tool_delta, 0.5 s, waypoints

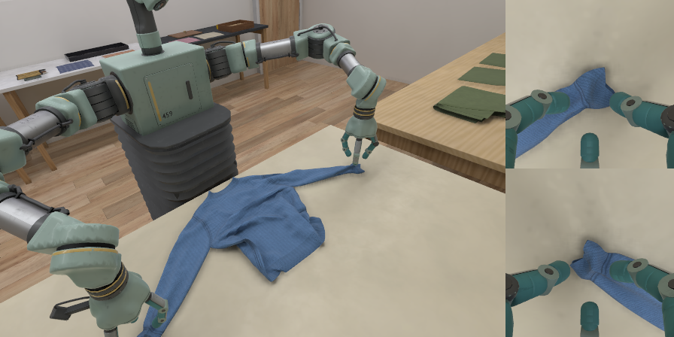R -261 544 248, 0 100 0, 22 0 98, 42, tips 0 -29 147, 25 14 147, -25 14 146. L 305 544 770, 0 100 0, 99 0 13, 42, tips 0 29 147, 25 -14 146, -25 -14 146. Base. Camera 601, -5 59 80, 100 8 0

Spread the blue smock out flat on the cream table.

R436546454500500474499t500499500i500500500m500500500 L435455453500500526501t500500500i500500500m500500500
